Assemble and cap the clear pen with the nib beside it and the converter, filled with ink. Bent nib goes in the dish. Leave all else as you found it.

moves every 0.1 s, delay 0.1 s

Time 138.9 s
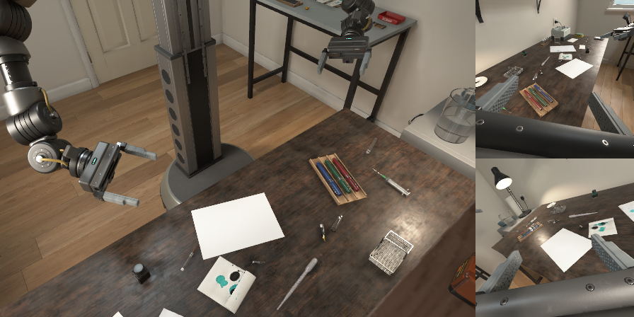C545 R448637366597520485481522404110e371567419 L573619452461526412414524545110e607559561

hold
B502500496
B507500487
B513500473
R500501499 B520499459
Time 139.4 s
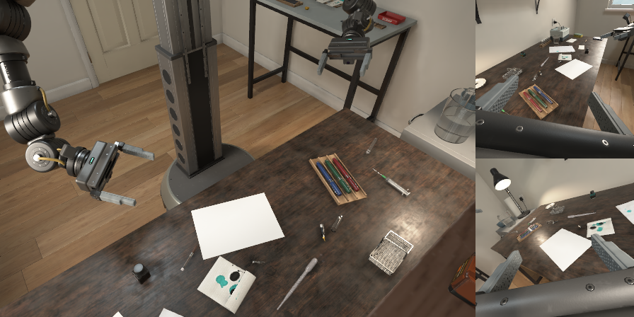C545 R444637365596520482477522405110e369567421 L572619447458526413416524548110e610559554

L500501496 B525499447
R499501498 B531498437
R499500499 B534498430
R498500500 B537497425
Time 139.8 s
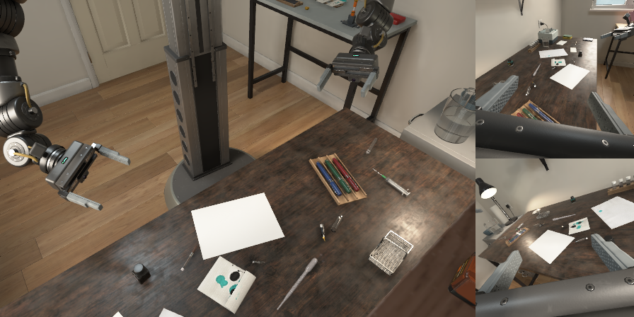C545 R424637362591520465461522411110e360567430 L564619419443526422425524562110e621559519

B538497423
L499500500 B538497423
B537497426
B535498430
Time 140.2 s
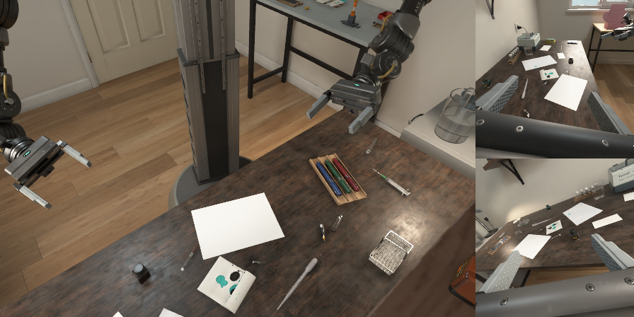C545 R399637362581520446442522422110e352567443 L548619386427526437441523577110e626559471

R500500501 B531498438
B526498448
B520499459
R501499501 L501499502 B514499472
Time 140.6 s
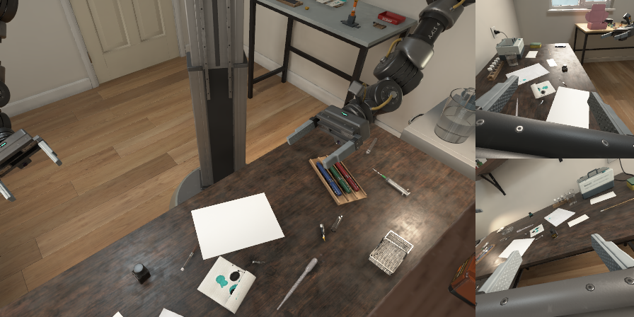C545 R381637366572520433430522432110e348567453 L533619366418526449454523586110e623559437

B507499485
R502499500 L502499502
hold
hold
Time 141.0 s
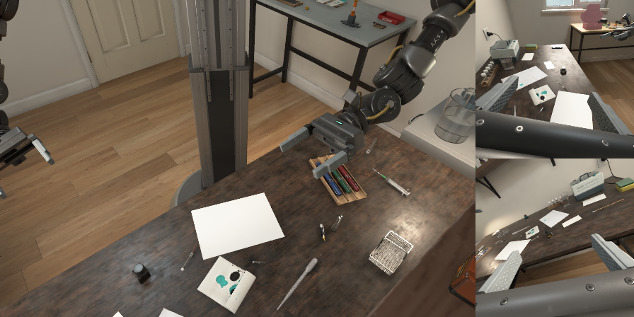C545 R379637367570520431429522434110e348567455 L530619363417526451456524587110e623559432

hold
hold
hold
hold
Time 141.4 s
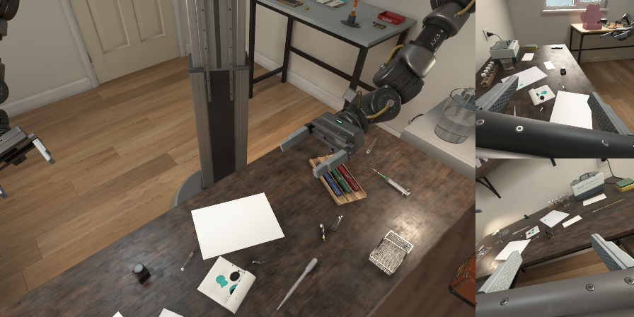C545 R379637367570520431428522434110e348567455 L530619363417526451457524587110e623559432

hold
B500500500
hold
Re498501502 Le502501500
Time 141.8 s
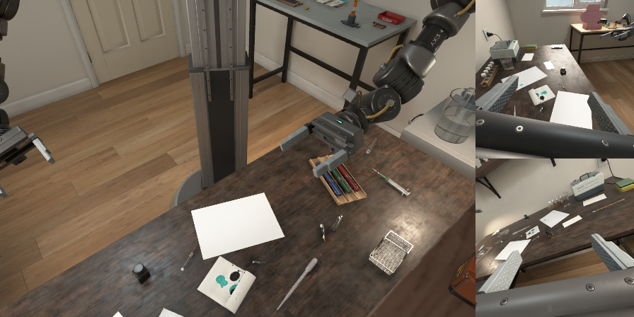C545 R379637367570520431428522434110e348567455 L530619363417526451457524587110e623559432

R500499500 L500499500
Re495502504 Le504503501
Re494503505 Le505504501
Re493505506 Le505507501
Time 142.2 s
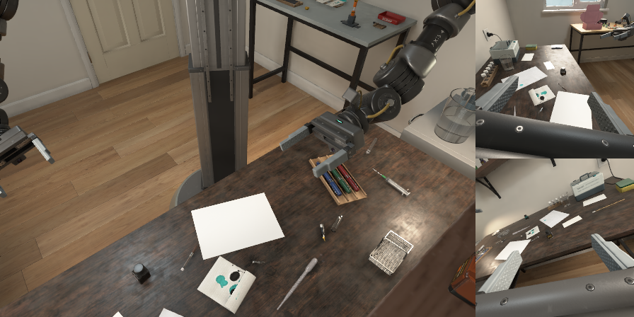C545 R379637367570520431428522434110e346568456 L530619363417526451457523587110e624560432

Re493504506 Le506506501
Re492505506 Le506507501
Re492505506 Le506508501
Re491505506 Le507508501
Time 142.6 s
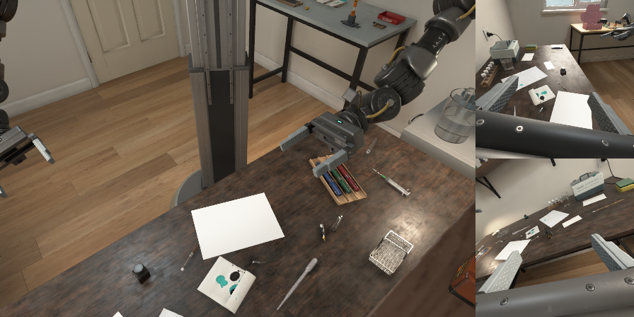C545 R379637367570520431428522434110e343570459 L530619363417526451457524587110e626563433

Re491506506 Le507509501
Re491506506 Le507510501
Re491505505 Le507510501
R500499500e491505505 Le507510501
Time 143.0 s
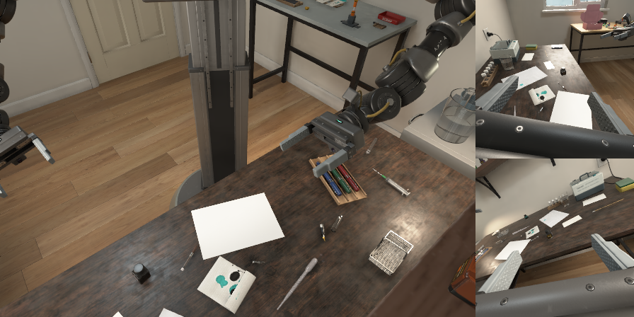C545 R379637367570520431428522434110e339572461 L530619363417526451456524587110e629567433

Re491506505 L500499500e507511501
Re491506504 Le507511501
Re491505504 Le506512501
Re492505503 Le506511501
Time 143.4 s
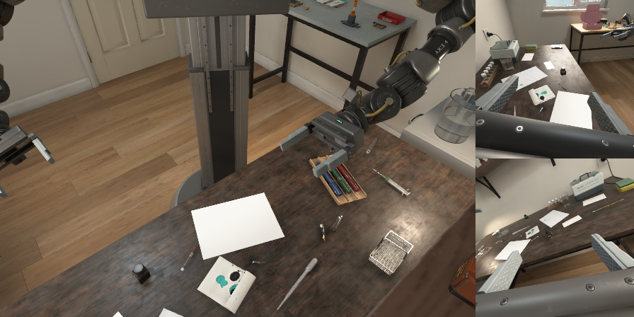C545 R379637367570520431428522434110e336574463 L530619363417526451456524587110e632572433

Re492504502 Le505511501
Re493504501 Le505511501
Re493504501 Le505511501
Re493503501 Le505512501
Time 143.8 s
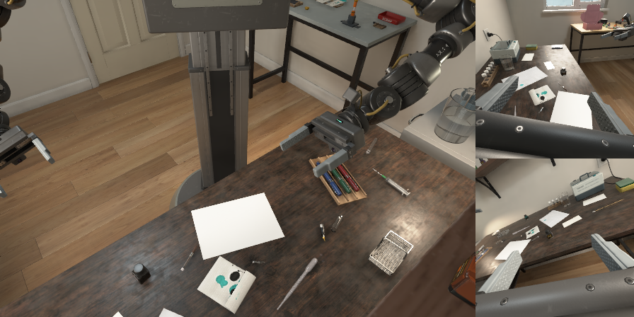C545 R379637367570521431428522434110e332576464 L530619363417526451456524587110e634576434

Re493503500 L500500500e505512501
R500500500e494502500 Le504512501
Re495502499 Le503510501
Re496502500 Le503509500
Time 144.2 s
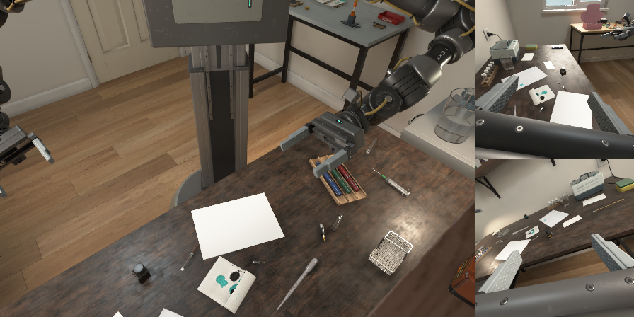C545 R379637367570520431428522434110e330576464 L530619363417526451457523587110e636581434

Re497503500 L500501500e502507500
R500501500e498503501 Le502507500
Re498503501 Le501505500
hold
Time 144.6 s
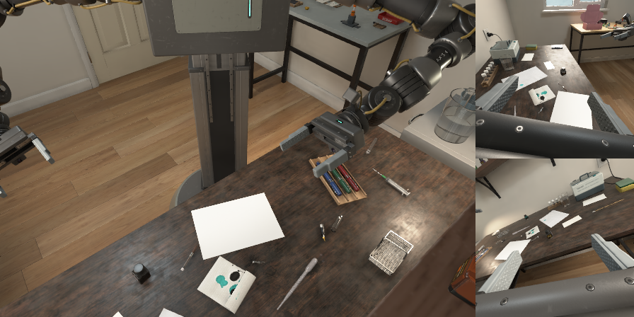C545 R379637367570520431428522434110e329577464 L530619363417526451457524587110e636583434

Re499502501 Le501504500
hold
hold
hold
